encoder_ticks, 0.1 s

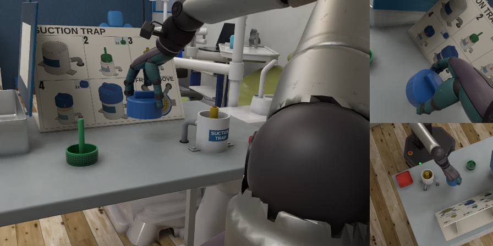R joints 70 54 65 79 -39 41 -16, 609 -266 110, 0 0 -100, 99 11 0, 82, tips 16 -4 125, 23 93 125, 6 94 126, -10 43 56, -22 42 51. Torso joints 625. Camera -52 284 312, 66 -70 -29, -72 -70 5
2847,2665,2789,2944,1604,2517,1864,82,16,-4,125,23,93,125,6,94,126,-10,43,56,-22,42,51,625

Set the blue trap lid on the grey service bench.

2835,2699,2743,2976,1579,2444,1869,67,15,13,127,22,81,126,6,86,125,-10,43,56,-22,42,51,625
